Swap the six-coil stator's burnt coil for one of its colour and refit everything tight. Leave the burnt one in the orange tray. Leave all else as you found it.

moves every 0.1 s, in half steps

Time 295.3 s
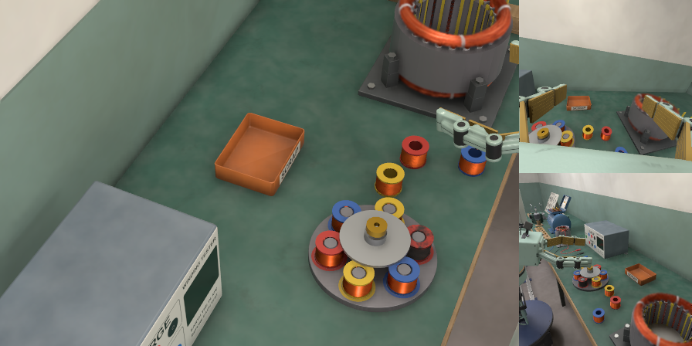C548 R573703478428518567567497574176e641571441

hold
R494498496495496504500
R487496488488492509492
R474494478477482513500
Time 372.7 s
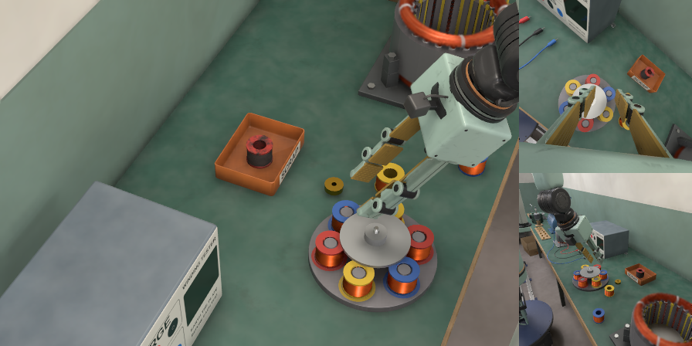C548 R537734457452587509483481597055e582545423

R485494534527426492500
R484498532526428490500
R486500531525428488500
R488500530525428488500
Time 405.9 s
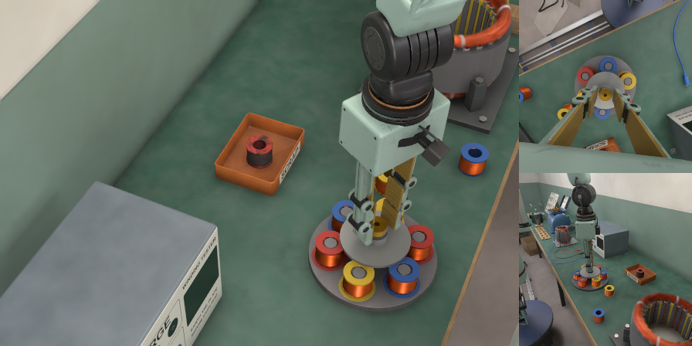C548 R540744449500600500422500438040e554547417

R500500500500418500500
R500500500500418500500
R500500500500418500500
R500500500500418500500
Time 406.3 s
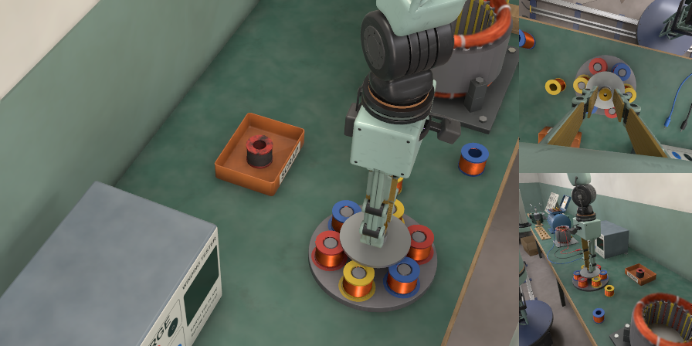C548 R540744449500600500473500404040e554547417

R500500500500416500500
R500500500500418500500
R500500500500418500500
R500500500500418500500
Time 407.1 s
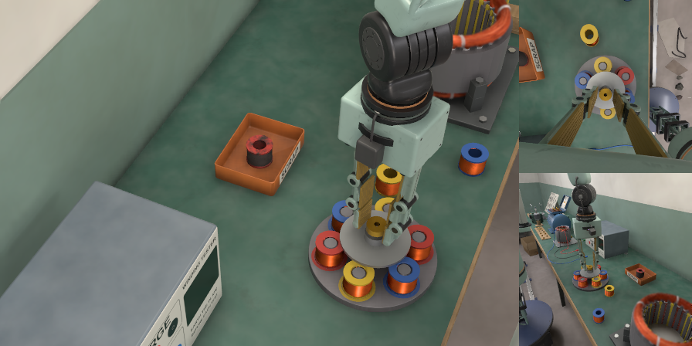C548 R540744449500600500582500443040e554547417

R500500500500416500500
R500500500500416500500
R500500500500418500500
R500500500500418500479
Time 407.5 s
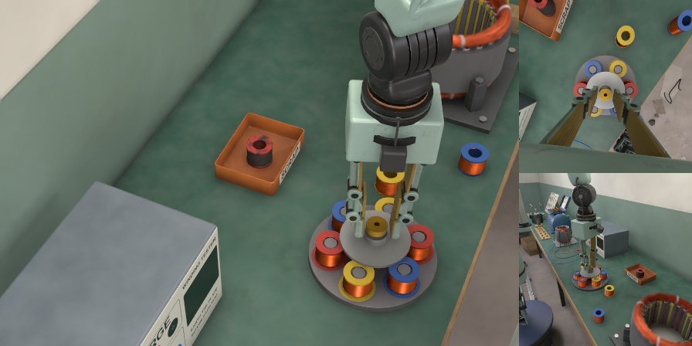C548 R540744449500600500600500503040e554547417

R500500500500438500500
R500500500
R500500500500496500500
R500500500500500500500
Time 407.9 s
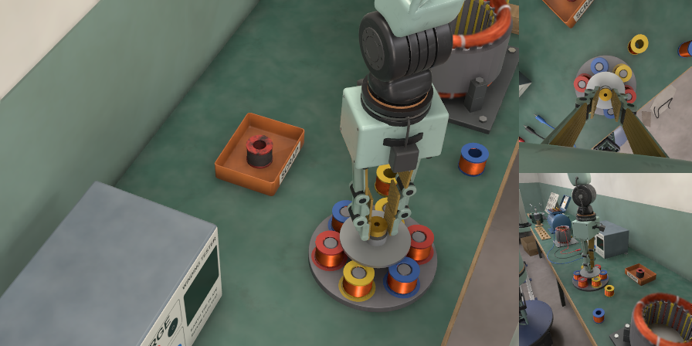C548 R540744449500600500598500522030e554547417

hold
hold
R500500500500522500500
R500500500500556500500
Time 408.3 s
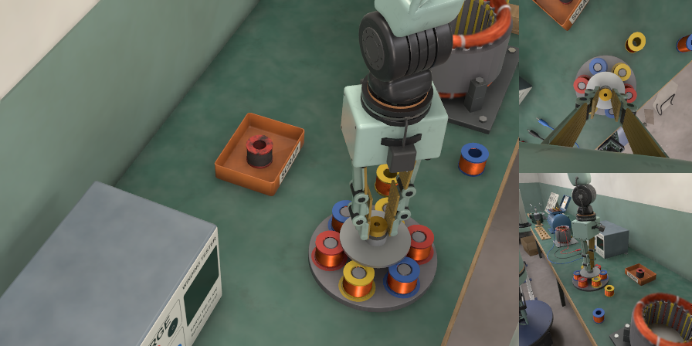C548 R540744449500600500599500511030e554547417

R500500500500576500500
R500500500500582500500
R500500500500582500500
R500500500500584500500
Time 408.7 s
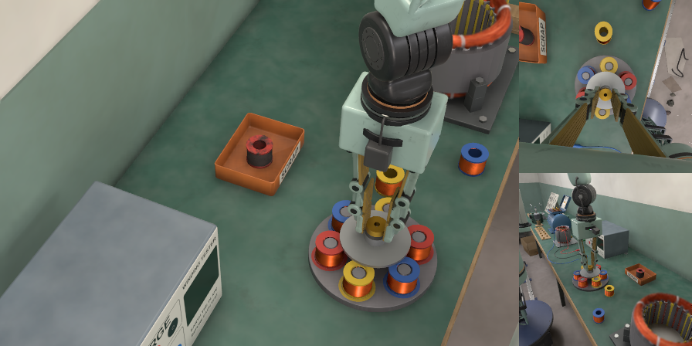C548 R540744449500600500587500451030e554547417

R500500500500584500500
R500500500500584500500
R500500500500582500500
R500500500500582500500
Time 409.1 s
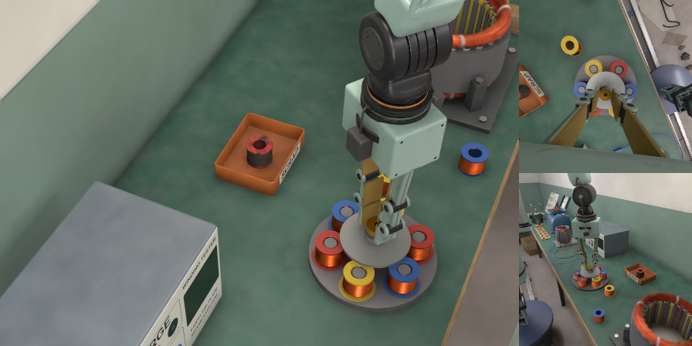C548 R540744449500600500542500409030e554547417

R500500500500582500500
R500500500500582500500
R500500500500582500500
R500500500500582500500
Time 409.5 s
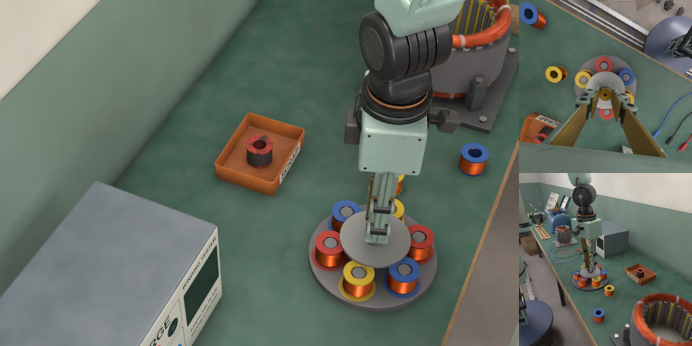C548 R540744449500600500482500402030e554547417

R500500500500584500500
R500500500500584500500
R500500500500582500500
R500500500500582500500
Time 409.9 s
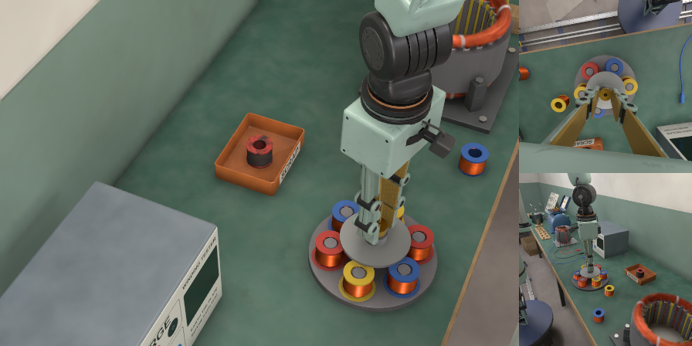C548 R540744449500600500427500431030e554547417

R500500500500584500500
R500500500500582500500
R500500500500580500500
R500500500500580500500
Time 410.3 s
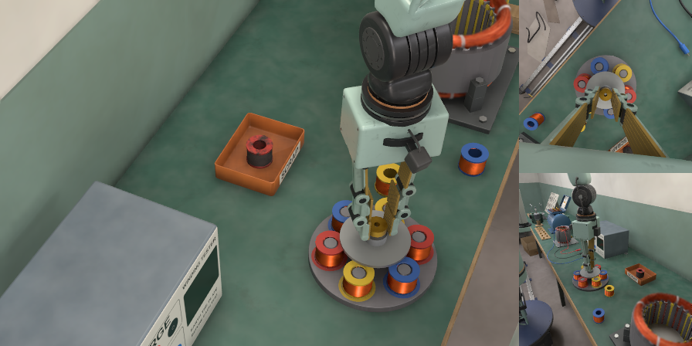C548 R540744449500600500401500486030e554547417

R500500500500580500500
R499500498500580500500
R499500498500580500500
R500500500500580500500
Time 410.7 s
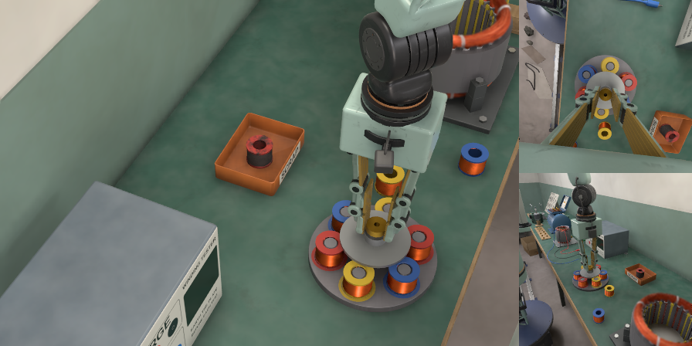C548 R540744449500600500410500544030e554547417

R500500500500580500500
R500500500500580500500
R499500498500580500500
R500500500500580500500
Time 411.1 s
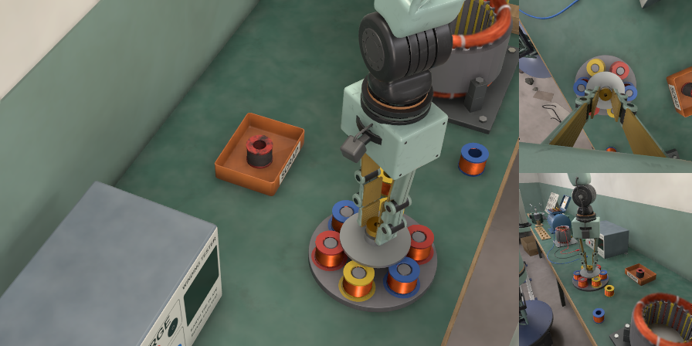C548 R540744449500600500451500587030e554547417

R500500500500580500500
R500500500500580500500
R500500500500580500500
R500500500500580500500
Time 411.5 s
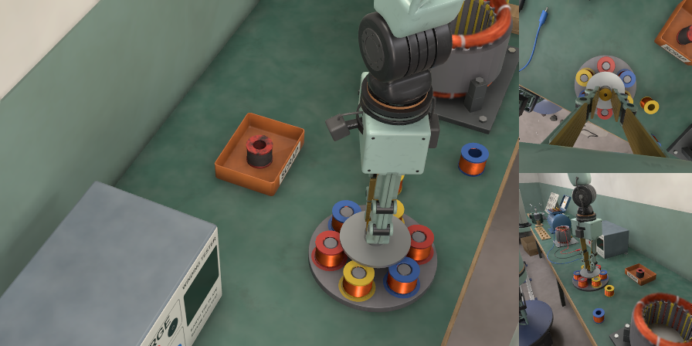C548 R540744449500600500510500600030e554547417

R500500500500578500500
R500500500500580500500
R500500500500582500500
R500500500500582500500
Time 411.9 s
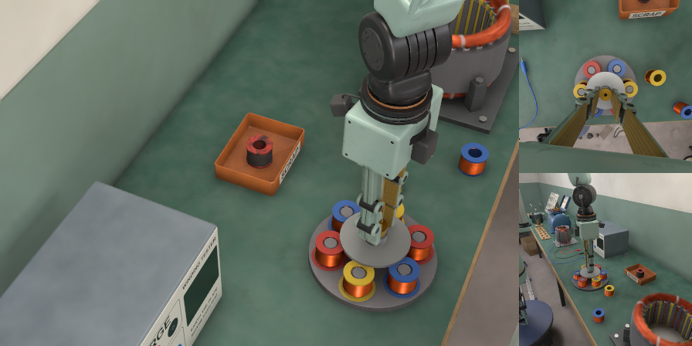C548 R540745449500600500565500576030e554547417

R500500500500572500500
R500500500500542500500
hold
hold
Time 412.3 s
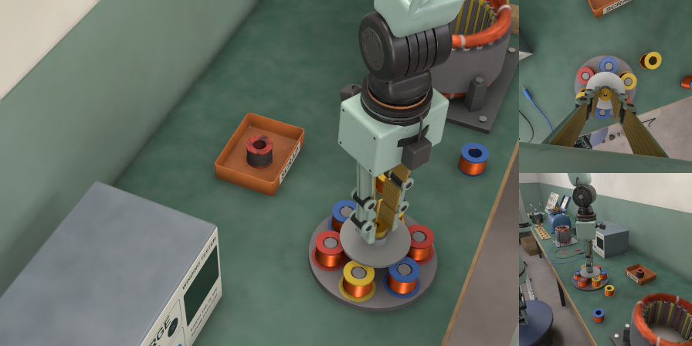C548 R540745449500600500582500557030e554547417

R500498500500500500511
hold
hold
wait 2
R500500500
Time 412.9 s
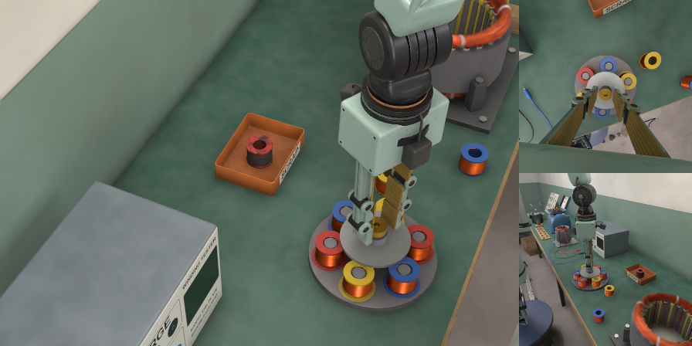C548 R540744449500600500582500557041e554547417

R500502500500498500500
R500500500500474500500
R500500500500442500500
R500500500500424500500
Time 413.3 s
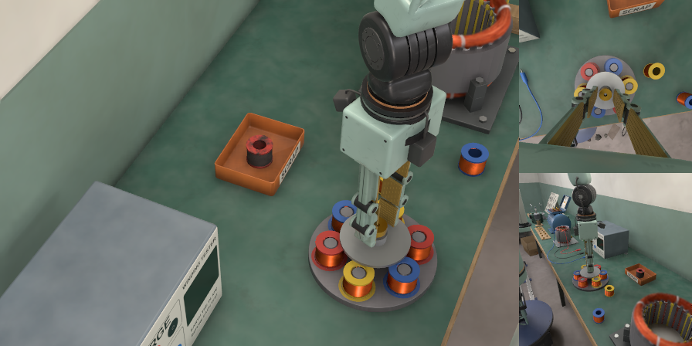C548 R540744449500600500563500578041e554547417

R500500500500420500500
R500500500500420500500
R500500500500418500500
R500500500500418500500
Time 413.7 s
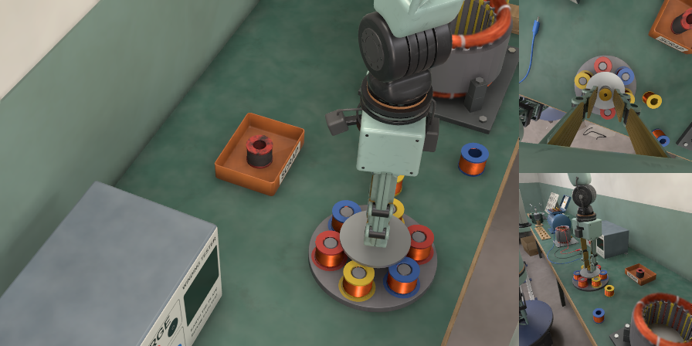C548 R540744449500600500507500600041e554547417

R500500500500418500500
R500500500500420500500
R500500500500420500500
R500500500500418500500
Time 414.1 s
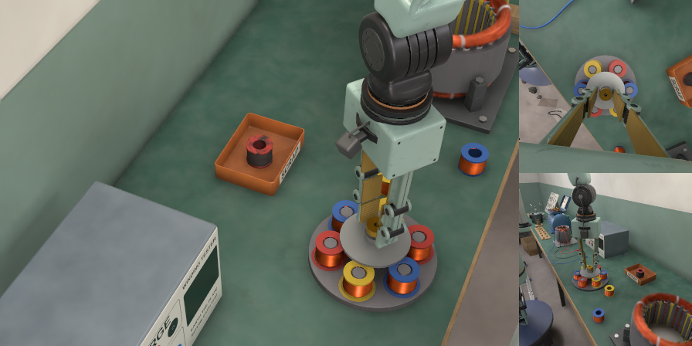C548 R540744449500600500449500586041e554547417

R500500500500420500500
R500500500500420500500
R500500500500418500500
R500500500500418500500
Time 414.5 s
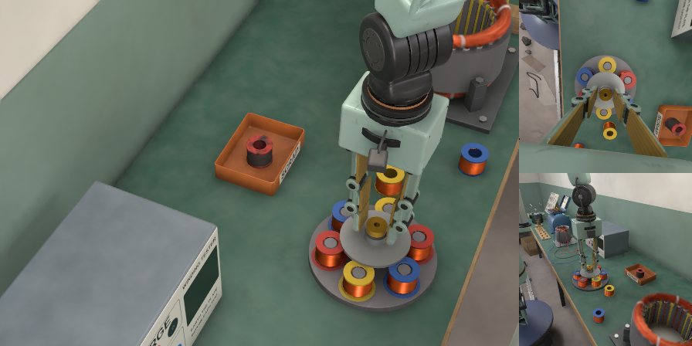C548 R540744449500600500409500541041e554547417

R500500500500420500500
R500500500500420500500
R500500500500430500479
R500500500500460500500
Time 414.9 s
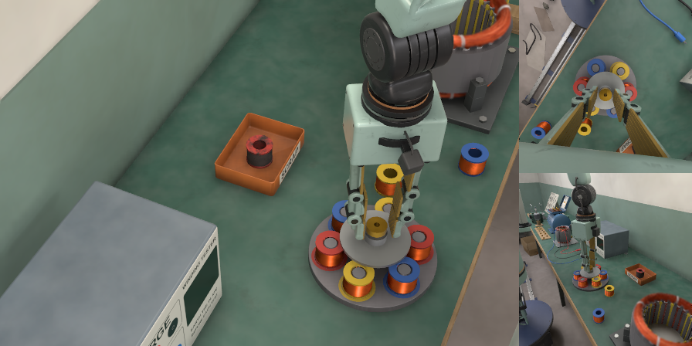C548 R540744449500600500401500488041e554547417

R500500500500488500500
hold
R500500500500500500500
hold
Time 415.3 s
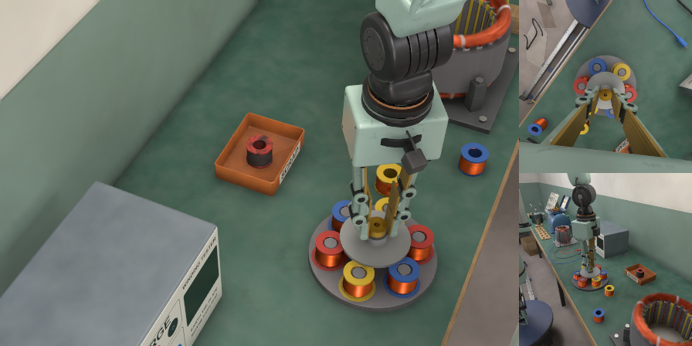C548 R540744449500600500401500486030e554547417

R500500500500510500500
R500500500500542500500
R500500500500568500500
R500500500500580500500
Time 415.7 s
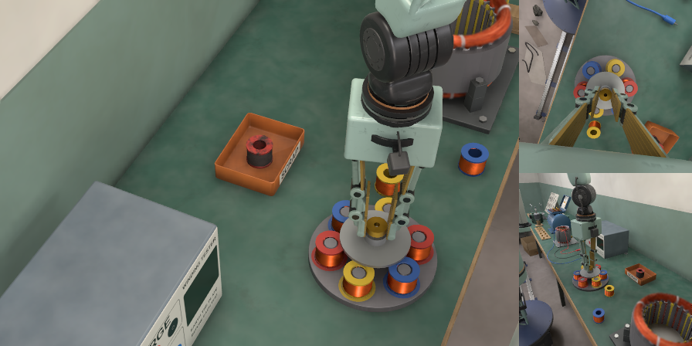C548 R540744449500600500402500521030e554547417

R500500500500580500500
R500500500500580500500
R500500500500582500500
R500500500500582500500
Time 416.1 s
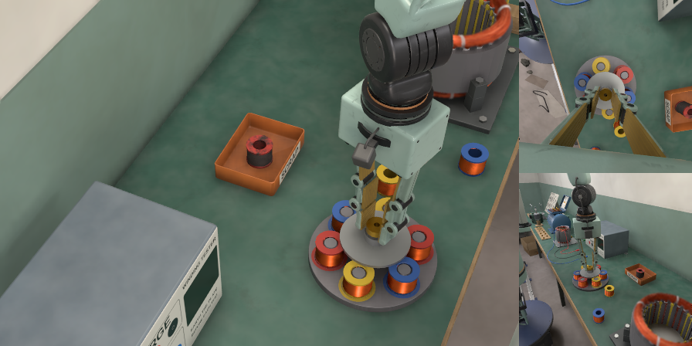C548 R540744449500600500427500568030e554547417

R500500500500580500500
R500500500500582500500
R500500500500582500500
R500500500500580500500
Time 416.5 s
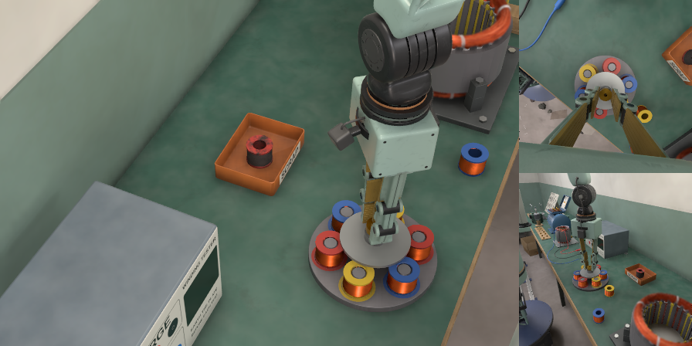C548 R540744449500600500487500599030e554547417

R500500500500580500500
R500500500500582500500
R502500499500584500500
R502500499500584500500
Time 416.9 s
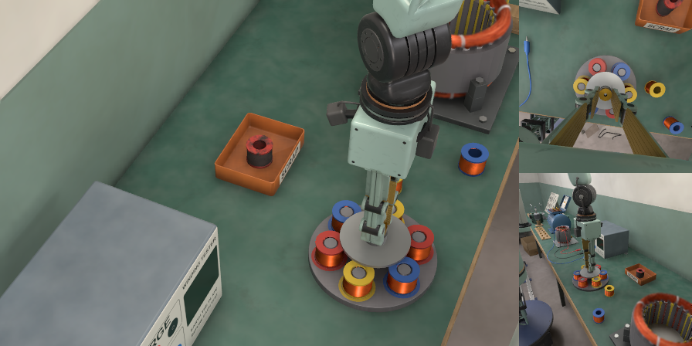C548 R540745449500600500545500589030e554547417

R500500500500582500500
R500500500500582500500
R500500500500560500500
R500500500500526500500
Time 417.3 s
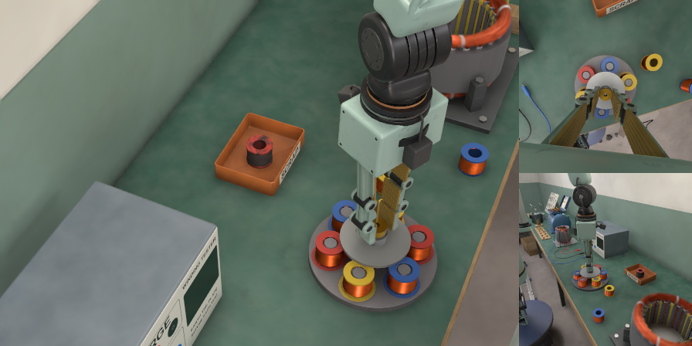C548 R540745449500600500581500559031e554547417

hold
hold
R500500500500504500521
hold
hold
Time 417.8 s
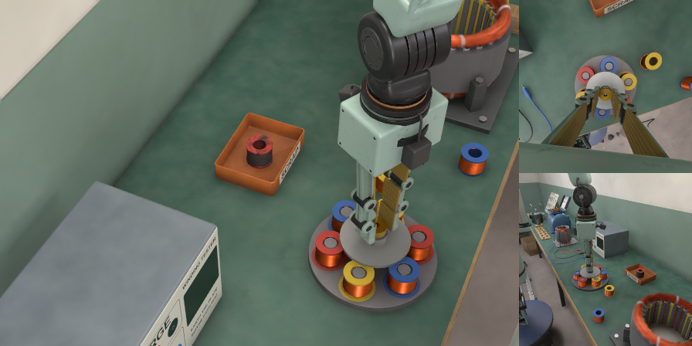C548 R540745449500600500582500558034e554547417

hold
hold
hold
R500494500
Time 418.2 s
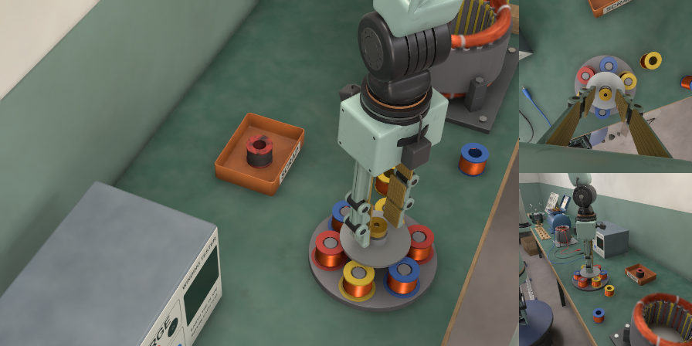C548 R540744449500600500582500557052e554547417

R500480500
R502462499500500500513
R505442502
R513426506500500500540
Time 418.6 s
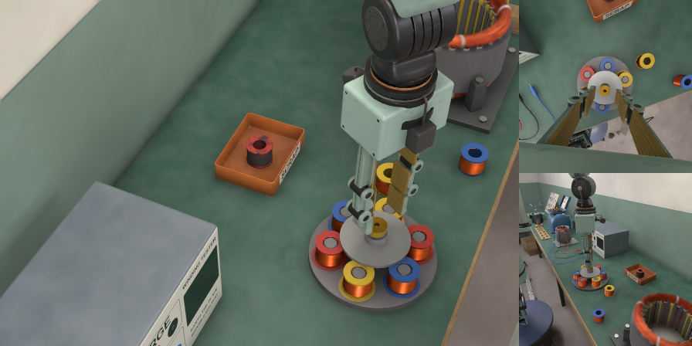C548 R541735450500600500582500557056e557542412

R526416512500500500540
R536416516500500500540
R546424521498500501534
R547434523
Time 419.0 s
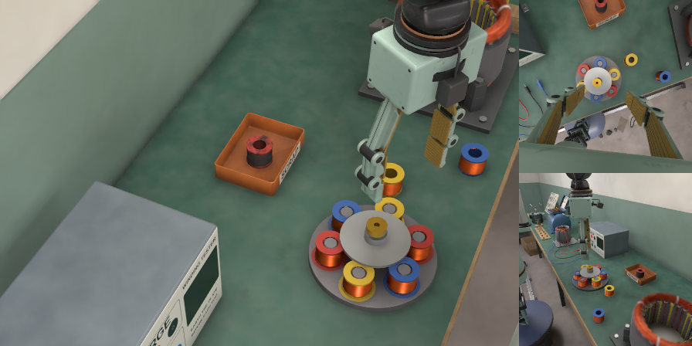C548 R549718453499600500582501557110e567530400

R539452519499500498500
R526472514
R513488506
hold
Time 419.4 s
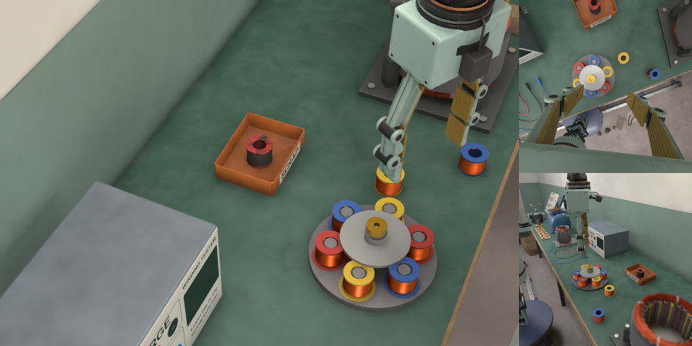C548 R554712455499600500582500557110e573527396

hold
hold
hold
hold
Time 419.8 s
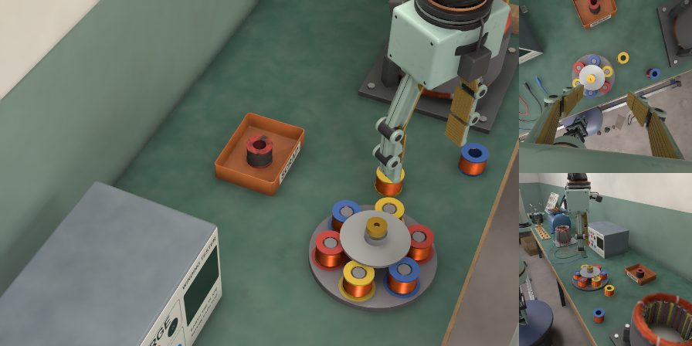C548 R554712455500600500582500557110e573527396

hold
hold
hold
hold
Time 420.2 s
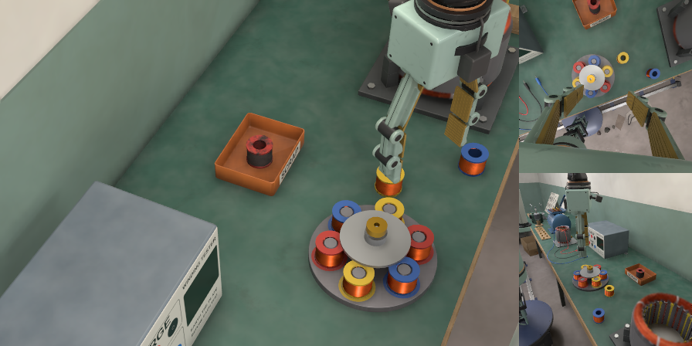C548 R553712455500600500582500557110e573527396

hold
hold
hold
hold
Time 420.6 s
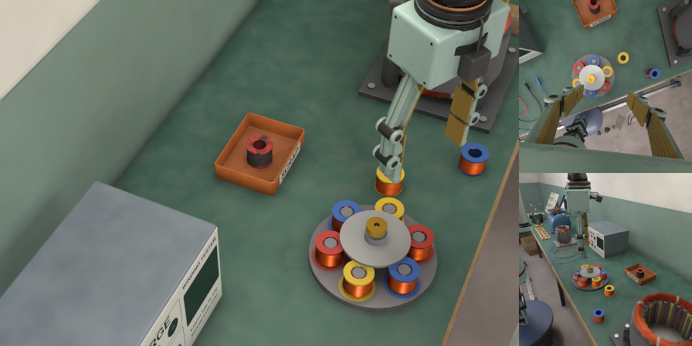C548 R553712455500600500582500557110e573527396

done
